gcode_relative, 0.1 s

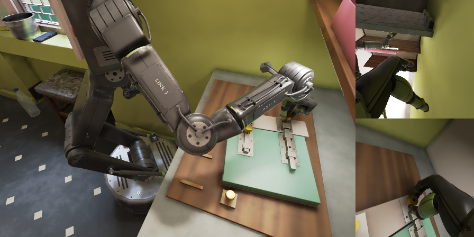R 515 -422 873, -2 0 -100, 99 10 -2, 20, tips 14 29 124, 24 64 125, 6 64 125, -10 40 59, -21 39 53. L 228 188 798, 62 28 73, -45 89 3, 96, tips 15 12 123, 21 -106 124, 4 -106 125, -13 -107 122, -28 -104 102. Base. Camera -2 -711 1344, 24 65 -72, 92 -38 -3

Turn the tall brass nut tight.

T1 G91 G1 X1.3 Y0.4 Z0.0 A0.1 B-0.1 C-11.1 S5.2
T1 M100 (thumb) -0.1 -2.0 1.0
T1 M100 (middle) -0.8 1.7 0.1
